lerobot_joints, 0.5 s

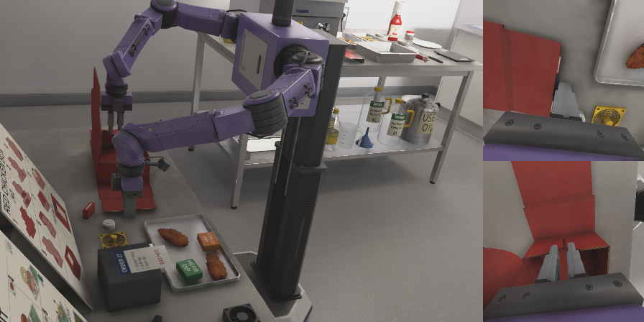R joints 98 21 64 83 -56 -80 -8, 536 -74 916, 1 0 -100, -100 1 -1, 18. L joints 84 51 73 80 -67 -81 52, 552 324 852, 0 0 -100, 2 100 0, 0. Torso joints 800. Base. Camera 754 1462 1603, -36 -82 -44, -93 34 13
{"right_j1.pos": 98.2, "right_j2.pos": 21.2, "right_j3.pos": 63.7, "right_j4.pos": 83.5, "right_j5.pos": -56.2, "right_j6.pos": -80.1, "right_j7.pos": -8.5, "right_grip.pos": 19, "left_j1.pos": 84.2, "left_j2.pos": 50.8, "left_j3.pos": 72.5, "left_j4.pos": 80.5, "left_j5.pos": -67.0, "left_j6.pos": -80.6, "left_j7.pos": 51.9, "left_grip.pos": 0, "t1.pos": 800.3, "forward.pos": 0.0, "left.pos": 0.0, "turn_left.pos": 0.0}

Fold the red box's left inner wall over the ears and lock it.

{"right_j1.pos": 96.9, "right_j2.pos": 20.7, "right_j3.pos": 63.4, "right_j4.pos": 82.2, "right_j5.pos": -56.4, "right_j6.pos": -79.7, "right_j7.pos": -9.4, "right_grip.pos": 23, "left_j1.pos": 82.7, "left_j2.pos": 53.3, "left_j3.pos": 76.0, "left_j4.pos": 79.1, "left_j5.pos": -58.3, "left_j6.pos": -77.7, "left_j7.pos": 42.9, "left_grip.pos": 0, "t1.pos": 799.4, "forward.pos": 0.0, "left.pos": 0.0, "turn_left.pos": 0.0}
